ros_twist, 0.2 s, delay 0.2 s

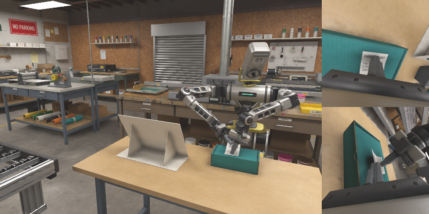R 453 -50 106, 68 63 -37, 47 1 88, 0. L 542 -27 91, 10 -28 -96, 1 -96 28, 0. Base. Camera 1790 97 638, -88 -41 -23, -42 91 0

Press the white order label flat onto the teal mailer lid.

right_twist: {linear: {x: 0.001, y: 0.001, z: -0.005}, angular: {x: 0.00, y: 0.00, z: 0.00}}
right_gripper: {position: 0.012}
left_twist: {linear: {x: 0.000, y: 0.000, z: 0.000}, angular: {x: 0.00, y: 0.00, z: 0.00}}
left_gripper: {position: 0.000}
cmd_vel: {linear: {x: 0.000, y: 0.000}, angular: {z: 0.00}}
